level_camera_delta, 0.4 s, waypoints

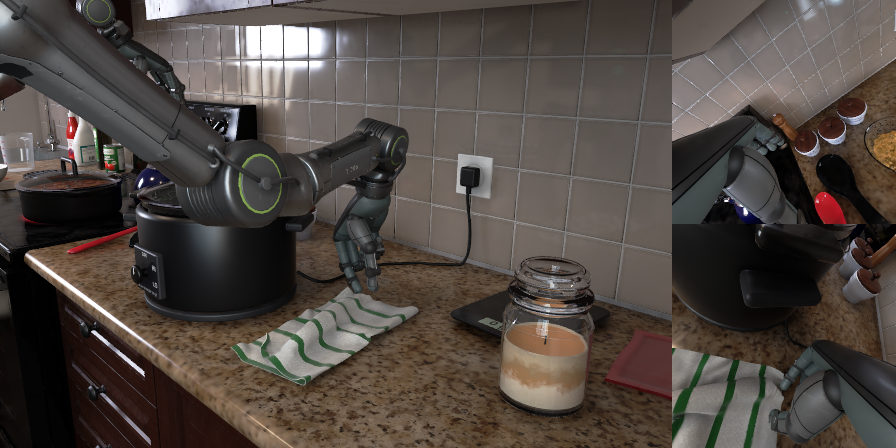R 50 368 967, 21 91 -35, -46 41 79, 19, tips 18 30 148, 18 81 149, 8 52 88, -12 48 78, -25 47 71. L -431 97 1428, 0 100 0, -74 0 -68, 114, tips 18 13 147, 25 -124 148, 5 -124 149, -15 -125 145, -33 -123 122. Camera 403, 0 26 97, 100 0 0

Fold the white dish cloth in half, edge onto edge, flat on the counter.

R477464456511490505501t500500500i499500500m500500500r500500499l501499500 L500500500500500500500
